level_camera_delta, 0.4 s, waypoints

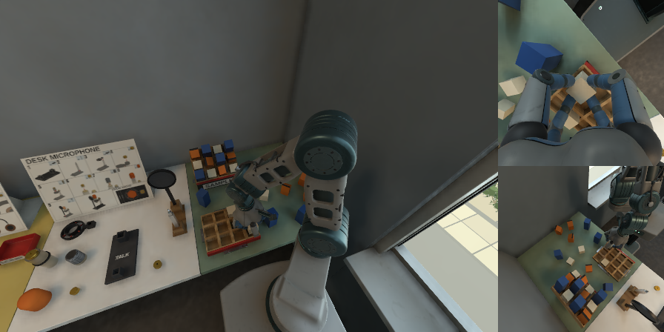R 13 690 348, 14 99 5, -94 15 -31, 36, tips 0 -28 157, 27 0 157, 0 27 157, -27 0 157. Base. Camera 777, 0 72 70, 100 0 0

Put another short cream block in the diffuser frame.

R499512499500500501485t500506498i489499495m500489496r510499497
